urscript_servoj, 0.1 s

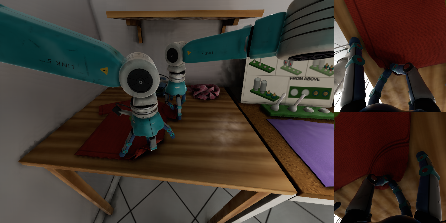R joints 66 20 -68 52 -109 77 -46, 555 -132 792, 0 1 -100, -2 -100 -1, 0, tips 0 -8 121, 75 0 122, 0 4 119, -75 0 122. L joints 77 14 -94 85 -103 68 102, 379 -9 791, 0 0 -100, 97 23 0, 0, tips 0 8 121, 82 0 119, 0 -5 119, -75 0 122. Torso joints 469. Base. Head -11 37. Camera 162 -17 1076, 78 -16 -61, -20 -98 0
servoj([1.1541, 0.3518, -1.1936, 0.9028, -1.9010, 1.3444, -0.7970]) # right
rq_move(255) # right
set_thumb([0.000, -0.008, 0.121]) # right
set_index([0.075, 0.000, 0.122]) # right
set_middle([0.000, 0.004, 0.119]) # right
set_ring([-0.075, 0.000, 0.122]) # right
servoj([1.3486, 0.2519, -1.6382, 1.4832, -1.8005, 1.1924, 1.7844]) # left
rq_move(255) # left
set_thumb([0.000, 0.008, 0.121]) # left
set_index([0.082, 0.000, 0.119]) # left
set_middle([0.000, -0.005, 0.119]) # left
set_ring([-0.075, 0.000, 0.122]) # left
set_torso([0.469])
set_base([0.000, 0.000, 0.0000])
set_head([-0.1997, 0.6489])

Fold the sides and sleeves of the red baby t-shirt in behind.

servoj([1.1744, 0.3778, -1.1858, 0.9538, -1.8883, 1.3793, -0.7715]) # right
set_thumb([0.000, 0.014, 0.105]) # right
set_index([0.076, 0.000, 0.122]) # right
set_middle([0.000, -0.022, 0.096]) # right
set_ring([-0.076, 0.000, 0.122]) # right
servoj([1.3738, 0.2738, -1.6191, 1.5215, -1.7815, 1.2158, 1.7951]) # left
set_thumb([0.000, -0.014, 0.104]) # left
set_index([0.085, 0.000, 0.118]) # left
set_middle([0.000, 0.022, 0.096]) # left
